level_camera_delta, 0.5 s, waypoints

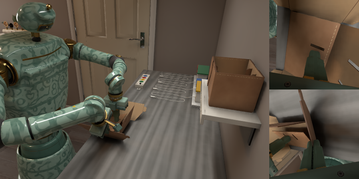R -116 523 666, 10 85 52, -28 53 -80, 1. L -86 557 801, 1 100 0, 95 -1 -32, 0. Base. Camera 606, 0 44 90, 100 -1 0

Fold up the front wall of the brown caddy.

R499501501500499501499 L461444512500500500500 B500500500
